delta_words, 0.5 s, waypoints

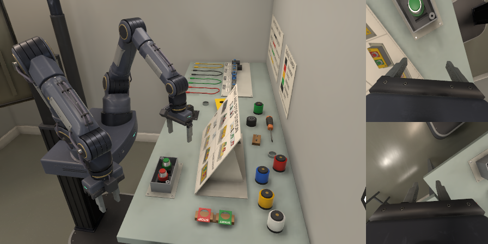R -254 648 600, -1 100 1, 66 0 75, 43. L -42 657 974, 0 100 -1, -74 1 68, 98. Base. Camera 769, -2 52 85, 100 4 0

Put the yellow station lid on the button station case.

R right 0 tipaway 0 L right 77 up 1 away 195 tipaway 1 ccw 21
